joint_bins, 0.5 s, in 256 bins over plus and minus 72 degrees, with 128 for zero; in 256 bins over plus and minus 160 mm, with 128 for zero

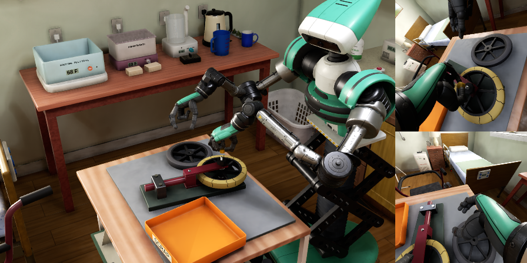R joints 50 25 -28 106 25 -83 74, 622 -105 200, 26 52 -82, 89 -46 -1, 47, tips 15 16 124, 23 78 125, 6 78 125, -10 40 66, -21 39 59. L joints 64 34 -53 111 47 -82 32, 522 42 148, 0 0 -100, -88 48 0, 4, tips 18 -34 106, 18 -61 108, 6 -45 63, -10 -43 56, -22 -42 51. Torso joints 220. Base. Camera 1032 1345 1053, -26 -82 -50, -95 32 -2

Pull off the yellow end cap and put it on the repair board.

128 128 128 128 128 128 128 126 128 128 128 128 128 128 128 128 128 128 128 128 128 128 128 113 156 135 152 127 131 141 0 127 137 134 126 120 135 128 128 128 128 128 128 128 128 128 128 128 128 128
